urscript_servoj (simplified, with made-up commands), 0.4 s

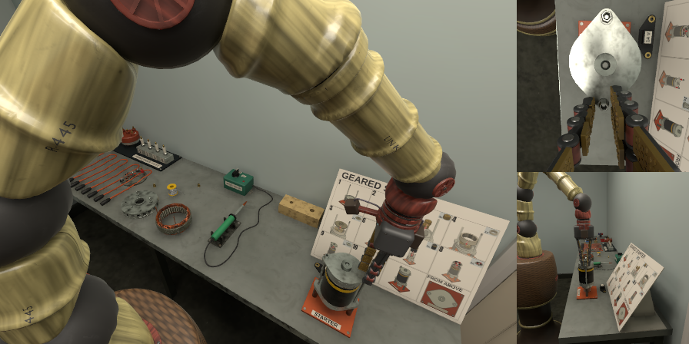R joints 41 7 29 93 0 51 43, 442 -356 208, 0 0 -100, 99 10 0, 19. Torso joints 205. Base. Camera 40 -297 710, 69 41 -60, 52 -85 2
servoj([0.7174, 0.1241, 0.5032, 1.6224, 0.0057, 0.8898, 0.7489])
rq_move(219)
set_torso([0.205])
set_base([0.000, 0.000, 0.0000])

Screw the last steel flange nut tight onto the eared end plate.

servoj([0.7167, 0.1279, 0.5028, 1.6178, 0.0029, 0.8938, -0.1612])
set_base([0.000, 0.000, 0.0001])
